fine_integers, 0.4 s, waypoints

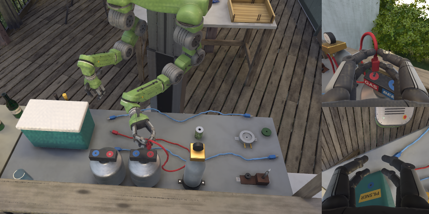R 395 -232 947, 0 0 -100, 0 100 0, 30, tips 18 -23 147, 18 22 147, -18 22 147, -18 -22 147. L 630 245 1106, 66 75 -5, 75 -66 2, 1, tips 18 11 145, 18 -7 144, -18 -14 145, -18 16 145. Base. Camera 1093 540 2033, -56 -28 -78, -44 90 -1
39495,-23237,94748,-1,-31400,-11,2985,1842,-2342,14671,1842,2242,14657,-1842,2242,14657,-1842,-2242,14657,63039,24542,110586,-17644,-8222,-16876,107,1846,1052,14452,1842,-655,14356,-1842,-1395,14486,-1842,1592,14506,0,0,0

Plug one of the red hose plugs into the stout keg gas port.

39505,-23283,94674,0,-31408,-1,3006,1842,-2340,14676,1842,2294,14683,-1842,2294,14683,-1842,-2294,14683,63743,25394,110258,-17529,-7597,-17096,0,1843,-1556,12843,1842,2823,11863,-1842,2565,11933,-1842,-2500,11926,-32,0,2
